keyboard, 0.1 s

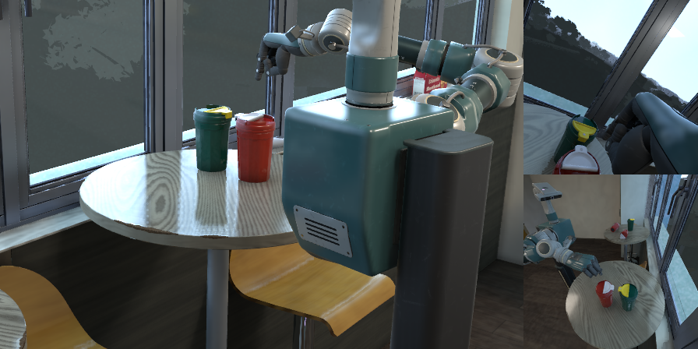R 9 362 1875, -44 86 25, -57 -48 66, 0, tips 21 44 80, 18 47 124, 6 44 75, -10 40 66, -23 39 60. Camera 1655, 1 30 95, 100 -3 0

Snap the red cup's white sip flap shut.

-
